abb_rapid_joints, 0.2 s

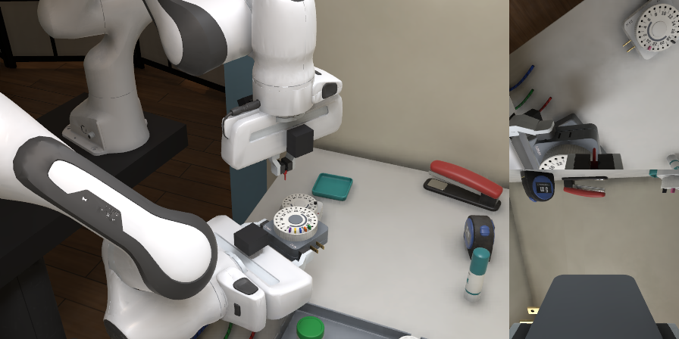R joints 6 45 18 95 112 59 -150, 713 37 132, 28 96 0, -96 28 0, 75. L joints 36 22 -16 99 7 60 -6, 666 117 208, 0 0 -100, 40 92 0, 5. Camera 1074 -587 757, -45 69 -56, 85 53 -2
T_ROB_R: MoveAbsJ [6.5,45.3,18.1,95.4,112.1,58.7,-149.5], vmax, fine, tool0;
T_ROB_R: g_MoveTo 74.5;
T_ROB_L: MoveAbsJ [35.6,22.1,-15.7,98.7,7.1,60.0,-6.3], vmax, fine, tool0;
T_ROB_L: g_MoveTo 4.9;

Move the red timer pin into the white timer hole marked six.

T_ROB_R: g_MoveTo 64.5;
T_ROB_L: MoveAbsJ [33.2,17.7,-14.9,108.2,5.8,54.8,-18.6], vmax, fine, tool0;
T_ROB_L: g_MoveTo 0.0;
